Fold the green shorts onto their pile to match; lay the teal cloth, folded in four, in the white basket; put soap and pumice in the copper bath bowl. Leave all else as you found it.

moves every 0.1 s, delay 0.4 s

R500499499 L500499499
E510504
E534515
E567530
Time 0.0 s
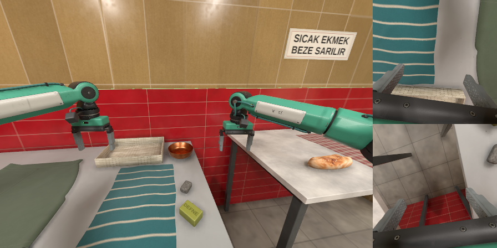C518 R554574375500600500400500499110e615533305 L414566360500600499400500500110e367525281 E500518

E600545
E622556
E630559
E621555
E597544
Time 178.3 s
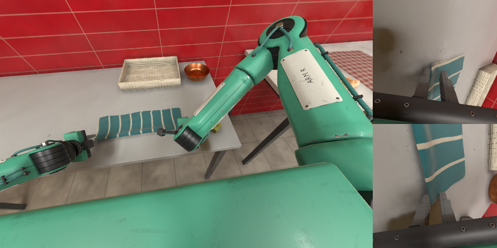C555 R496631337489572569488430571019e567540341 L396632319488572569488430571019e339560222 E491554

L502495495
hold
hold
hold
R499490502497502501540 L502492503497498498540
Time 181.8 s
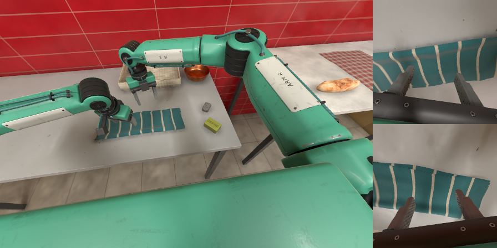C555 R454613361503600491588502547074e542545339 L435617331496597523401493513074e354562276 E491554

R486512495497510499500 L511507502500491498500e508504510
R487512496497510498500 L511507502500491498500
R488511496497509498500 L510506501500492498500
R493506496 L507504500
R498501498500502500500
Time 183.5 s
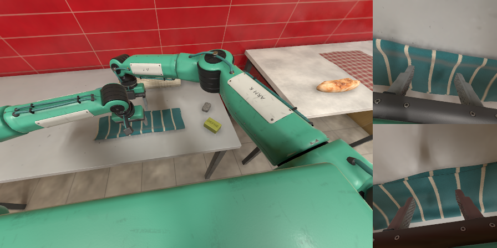C555 R441625357504598479599500516074e524556334 L444625334496598522401500484074e362569285 E491554

R502516499 L502516502
R502514499500500501500 L503515502
R502514498 L503515502501499500500
R503514499 L503513502
R502508499 L502508501
R501502499
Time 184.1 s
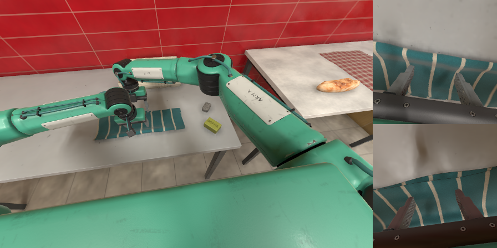C555 R441630357504598478599500516074e524558334 L445630335496598521401500484074e362571286 E491554

hold
hold
L501500499
R501501499 L501501499
R501502499 L500502499
R501502499 L500502499
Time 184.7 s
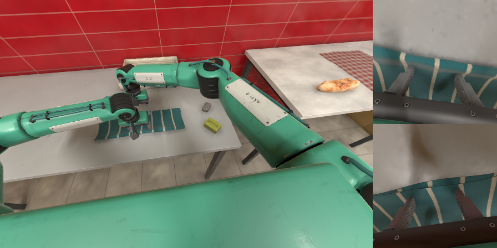C555 R441635357503598478599500516074e524562334 L446635336496597522401500483074e363574286 E491554

R501502499 L501502499
R501503499 L501502499
L501502500
L501503500
L501503499
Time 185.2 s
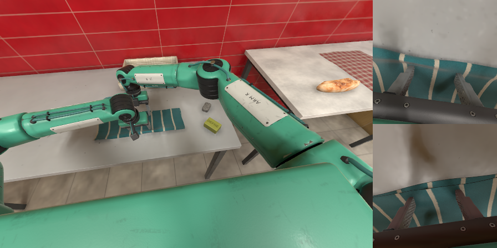C555 R441636357503598478599500516074e524562334 L445636336496597522401500483074e363575286 E491554

hold
hold
L501502499
R501502499
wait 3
R501502499500500500490 L501502499499500500490
R501502499500500500490 L501502499499500500490
R501502499500500500491 L501502499500500499490
L501502499500500499492
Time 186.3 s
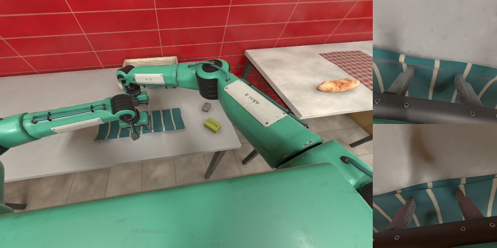C555 R441636358503598479599500516074e524562334 L445637336496597522401500483074e363575286 E491554

R502502499500500500490 L501502499500500500500
hold
R502502499499500500509
hold
R501502499500500500500
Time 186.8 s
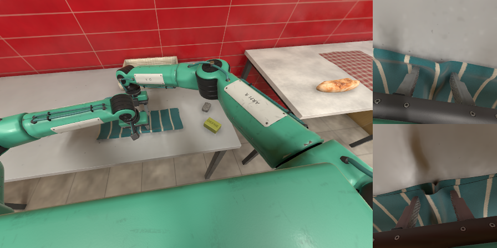C555 R441636358503598479599500517049e524562334 L445637336497598522401500483056e363575286 E491554

hold
hold
hold
hold
R501502499500500500490 L501502499500500500490
R501502499500500500490 L501502499500500500490
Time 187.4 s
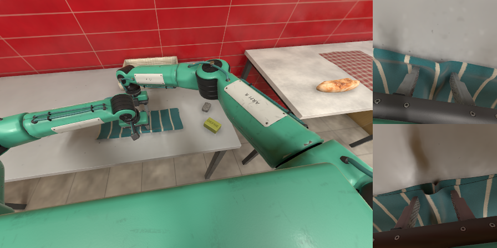C555 R441636358503598478599500517058e524562334 L445637336496597522401500483056e363575286 E491554

R501502499500500500490 L501502499500500500494
hold
hold
hold
hold
hold
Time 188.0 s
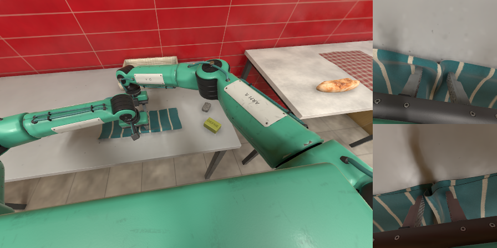C555 R441636358504598478599500517040e523562334 L445637336496597522401500483041e364575286 E491554

R502502499500500500490 L501503499500500500490
R502502499500500500490 L501502499500500500490
R501503500500500500495 L501502499499500500493
hold
R501502499 L500503499
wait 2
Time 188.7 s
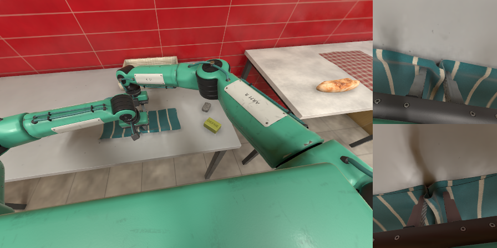C555 R441636358503598479599500517026e524562334 L445637336496597522401500483028e363575286 E491554

hold
R501502499500501500490 L501502499500500500490
R501502499500501500490 L501502499500500500490
R502502499500500500494 L500502499500500500497
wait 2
L501503499
hold
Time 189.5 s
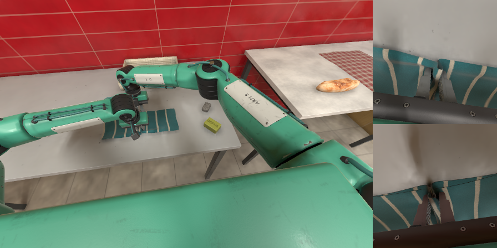C555 R441636358503598478599500516016e523562334 L445637336496597522401500483015e363575286 E491554

hold
R501503500500500500494 L501502499500501500494
R501503500500500500494 L501502499500501500494
R502502500500500500494
R502502500500500500495
R502503500500500500495
L500503498499500500490
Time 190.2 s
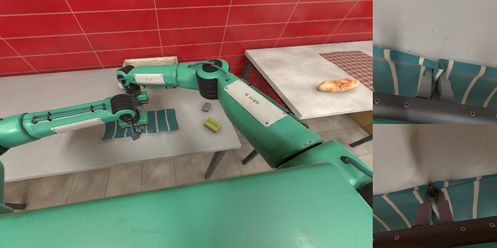C555 R441636358503598478599500517011e523562334 L445637336497597522401500483006e363575286 E491554

R502502500
hold
hold
L501502498
hold
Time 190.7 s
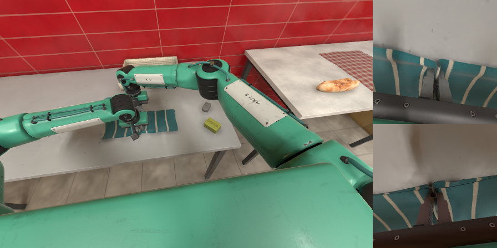C555 R441636357503598478599501517010e524562334 L445637336497597522401500483005e363575286 E491554

hold
R502495500 L501495498
R502488500 L501487498
R501480500 L501480499500499500500
R501475499 L502475499
R502472499 L502472498
R502472500500499500500 L501471498
R501472500 L501472499499499501500
